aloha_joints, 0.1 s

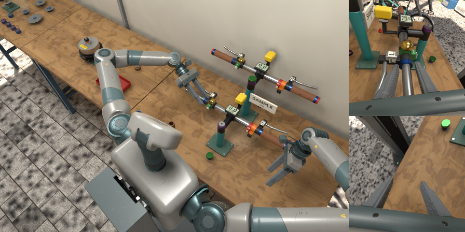R joints 118 51 -125 117 -49 79 -63, 412 -253 171, -47 19 -86, 83 43 -36, 71. L joints 92 70 -103 109 -35 53 -62, 517 226 168, -4 -85 -53, -96 -12 26, 42. Torso joints 712. Base. Camera -108 -372 1279, 33 47 -82, 73 -68 -9
[1.602, 1.214, -1.804, 1.902, -0.613, 0.922, -1.074, 0.33, 2.063, 0.897, -2.185, 2.037, -0.860, 1.378, -1.103, 0.56, 0.712, 0.000, 0.000, 0.000]

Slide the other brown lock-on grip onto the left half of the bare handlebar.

[1.609, 1.231, -1.796, 1.886, -0.604, 0.955, -1.081, 0.33, 2.063, 0.897, -2.185, 2.037, -0.860, 1.378, -1.103, 0.56, 0.712, 0.000, 0.000, 0.001]
